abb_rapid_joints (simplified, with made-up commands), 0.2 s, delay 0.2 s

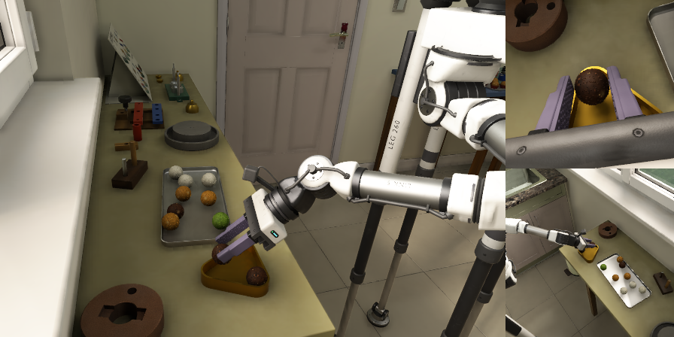R joints -57 89 106 130 144 47 -63, 738 -133 880, 64 -40 -66, -53 -85 0, 37. Torso joints 640. Camera 1079 306 1352, -59 -65 -48, -76 65 6
MoveAbsJ [-56.9,89.4,105.7,129.6,143.8,47.1,-63.2], v10, fine, tool0;
g_MoveTo 37.5;
Set_torso [639.9];

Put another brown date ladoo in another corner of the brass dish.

MoveAbsJ [-54.8,86.6,107.4,126.0,146.3,46.5,-62.7], v100, fine, tool0;
g_MoveTo 36.4;
